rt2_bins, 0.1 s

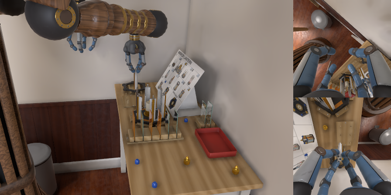R 681 261 191, 0 0 -100, -30 96 0, 18, tips 0 -25 178, 11 -1 178, -1 12 178, -26 2 178. L 466 491 299, 1 -1 -100, 57 82 0, 66, tips 0 43 179, 42 0 179, 0 -42 179, -42 0 179. Camera -122 -893 694, 55 71 -44, 80 -60 3

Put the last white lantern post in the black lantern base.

0 122 118 142 128 128 121 251 128 128 128 128 128 128 128 128 128 128 128 128 128 128 128 128 128 128 169 128 128 128 128 128 128 128 128 128 128 128 128
